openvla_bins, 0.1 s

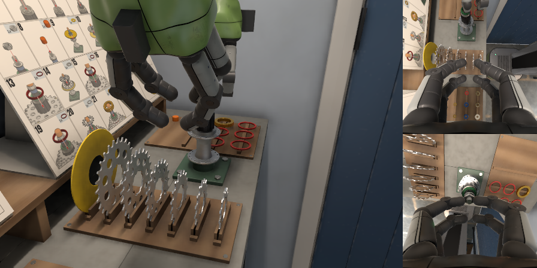R 24 -65 540, -2 91 41, 7 -41 91, 12, tips 18 -15 129, 18 14 130, -18 12 128, -18 -12 128. L -24 -31 338, 11 57 81, 97 11 -21, 12, tips 18 14 147, 18 -14 146, -18 -14 146, -18 14 146. Base. Camera 300, 2 -91 -41

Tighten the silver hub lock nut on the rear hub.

128 128 128 128 128 128 0 128 128 128 128 128 128 128 128 128 128 128 128 128 128 128 128 128 128 25 128 128 128 128 128 128 128 128 128 128 128 128 128 128 128
